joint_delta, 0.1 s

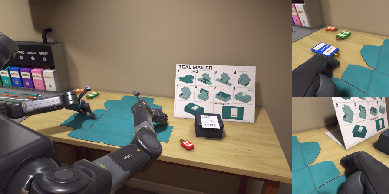R joints 74 -3 -64 41 22 -52 94, 744 29 20, 33 45 -83, 84 -54 4, 96, tips 15 -12 123, 21 106 124, 4 106 125, -9 108 121, -28 104 102. L joints 63 52 -64 87 25 -67 116, 646 376 19, 52 -21 -83, -43 -90 -4, 96, tips 15 12 123, 21 -106 124, 4 -106 125, -9 -108 121, -28 -104 102. Torso joints 261. Base. Camera -129 -514 608, 76 51 -40, 55 -84 -2

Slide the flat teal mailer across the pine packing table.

R485530504565502467509500t500500500i500500500m500500500r495497502 L492514505529511489508500m500500500r495503502 B500500500
